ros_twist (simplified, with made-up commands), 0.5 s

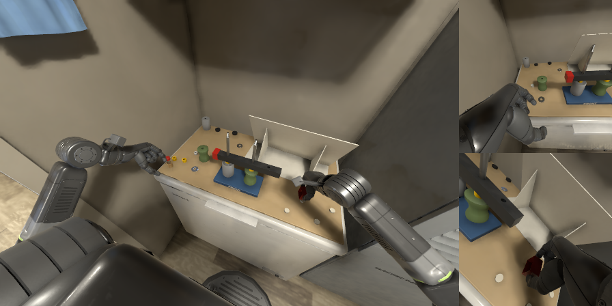R 465 -101 971, 0 0 -100, 97 23 0, 19, tips 15 24 124, 15 69 125, 6 45 63, -10 42 56, -22 42 51. L 305 412 1060, 17 -48 -86, -94 -34 0, 33, tips 15 -14 124, 15 -79 125, 6 -43 74, -10 -40 66, -22 -39 60. Base. Head 23 44. Camera 66 34 1482, 66 29 -70, 40 -92 0

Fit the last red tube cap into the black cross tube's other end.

right_twist: {linear: {x: 0.047, y: 0.140, z: 0.072}, angular: {x: -0.01, y: 0.00, z: -0.41}}
right_gripper: {position: 0.004}
right_thumb: {thumb_x: 0.000, thumb_y: 0.000, thumb_z: 0.000}
right_index: {index_x: 0.000, index_y: 0.000, index_z: 0.000}
right_middle: {middle_x: 0.000, middle_y: 0.000, middle_z: 0.000}
right_ring: {ring_x: 0.000, ring_y: 0.000, ring_z: 0.000}
right_little: {little_x: 0.000, little_y: 0.000, little_z: 0.000}
left_twist: {linear: {x: 0.000, y: 0.001, z: 0.000}, angular: {x: 0.00, y: 0.00, z: 0.00}}
left_gripper: {position: 0.033}
left_thumb: {thumb_x: 0.000, thumb_y: 0.000, thumb_z: 0.000}
left_index: {index_x: 0.000, index_y: 0.000, index_z: 0.000}
left_middle: {middle_x: 0.000, middle_y: 0.000, middle_z: 0.000}
left_ring: {ring_x: 0.000, ring_y: 0.000, ring_z: 0.000}
left_little: {little_x: 0.000, little_y: 0.000, little_z: 0.000}
cmd_vel: {linear: {x: 0.000, y: 0.000}, angular: {z: 0.000}}
head: {pan: 0.00, tilt: 0.00}
